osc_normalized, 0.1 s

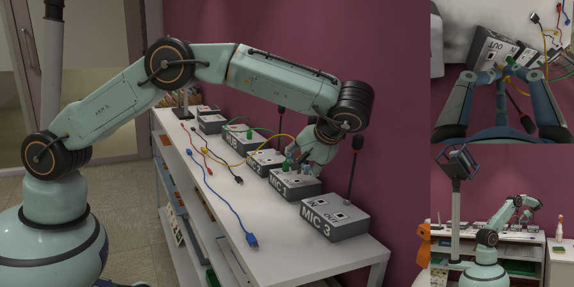R 543 -168 105, 9 67 -74, -1 74 67, 8, tips 0 -9 142, 13 3 145, -14 4 145. Base. Camera 113 -781 424, 29 89 -35, 95 -31 0

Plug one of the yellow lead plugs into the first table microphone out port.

[0.007, -0.002, -0.044, 0.005, 0.014, -0.013, 1.00, 0.000, -0.008, 0.001, 0.000, 0.000, 0.000, 0.000, 0.000, 0.000, 0.000, 0.000, 0.000]
